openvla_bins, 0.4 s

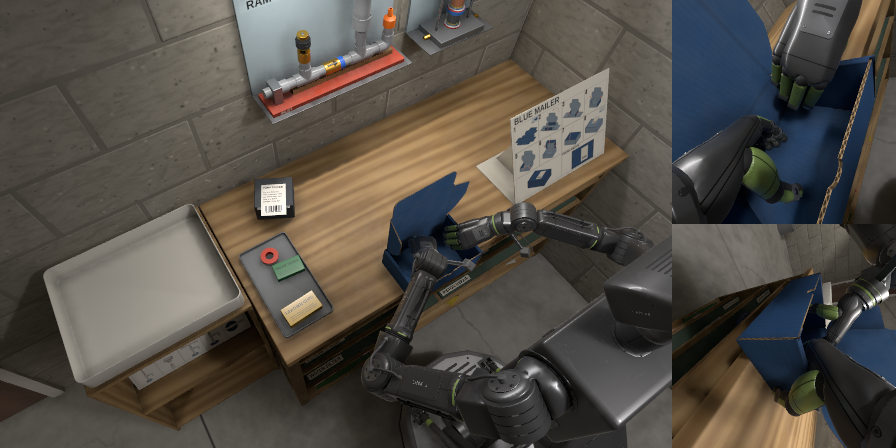R 364 41 1358, -31 -2 95, -84 47 -27, 19, tips 16 33 122, 21 69 125, 4 66 124, -12 65 122, -27 68 109. L 263 109 1327, 0 50 87, -10 86 -50, 65, tips 14 -3 124, 21 -84 126, 4 -83 125, -13 -86 122, -27 -88 109. Base. Camera 1990, 0 -51 -86

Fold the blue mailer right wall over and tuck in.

130 126 128 128 128 128 0 128 129 128 128 127 127 129 126 128 128 126 128 128 126 128 128 128 128 128 128 128 135 128 123 128 128 130 128 128 130 127 128 128 128 128 128 128 128 128 128
